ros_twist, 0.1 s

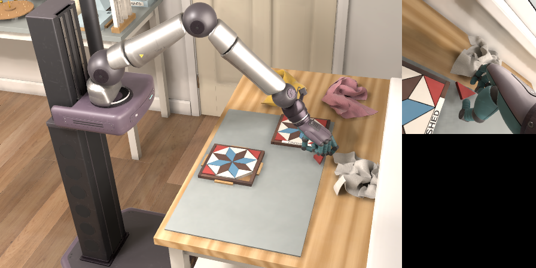R 721 100 25, 0 0 -100, 99 -13 0, 22, tips 17 21 107, 17 72 108, 6 44 74, -9 41 66, -21 39 59. Base. Camera 891 -1338 1123, -30 76 -57, 94 32 -7

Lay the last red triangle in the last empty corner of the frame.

twist: {linear: {x: 0.001, y: 0.002, z: -0.036}, angular: {x: 0.00, y: 0.00, z: 0.00}}
gripper: {position: 0.022}
thumb: {thumb_x: 0.000, thumb_y: 0.000, thumb_z: 0.000}
index: {index_x: 0.000, index_y: 0.000, index_z: 0.000}
middle: {middle_x: 0.000, middle_y: 0.000, middle_z: 0.000}
ring: {ring_x: 0.000, ring_y: 0.000, ring_z: 0.000}
little: {little_x: 0.000, little_y: 0.000, little_z: 0.000}
cmd_vel: {linear: {x: 0.000, y: 0.000}, angular: {z: 0.00}}
